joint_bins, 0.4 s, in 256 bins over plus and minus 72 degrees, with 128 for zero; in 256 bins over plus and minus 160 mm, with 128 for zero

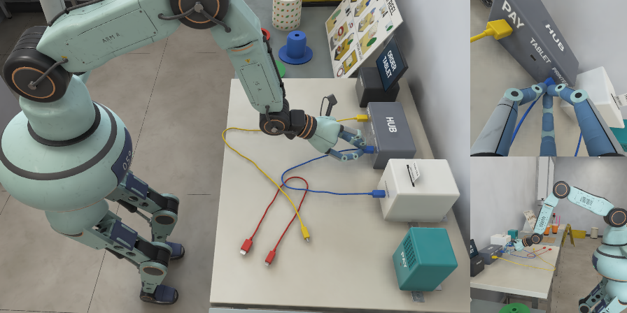R joints -3 55 101 4 -46 66, 685 29 56, 89 0 -45, 17 -92 34, 4, tips 0 -11 147, 5 3 145, -12 5 147. Torso joints 281. Base. Camera 434 -619 812, -7 63 -78, 100 5 -5

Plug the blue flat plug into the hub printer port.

128 129 125 128 130 128 0 128 128 128 128 128 128 128 128 128 128 128 128 128
